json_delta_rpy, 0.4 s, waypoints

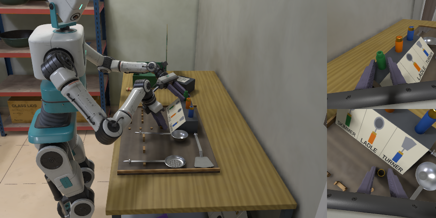R 492 -106 26, 41 17 -90, 39 -92 0, 36. L 648 56 95, 56 -71 -43, -79 -62 0, 36. Base. Camera 219 -1427 794, 18 87 -45, 98 -19 2

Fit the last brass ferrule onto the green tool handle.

{"right": {"position": {"x": 0.1, "y": 0.1, "z": 0.1}, "grip": 0.00}, "left": {"position": {"x": 0.2, "y": 0.3, "z": -0.2}, "grip": 0.31}, "base": {"forward": -0.2, "left": 0.0, "turn_left": 0.0}}
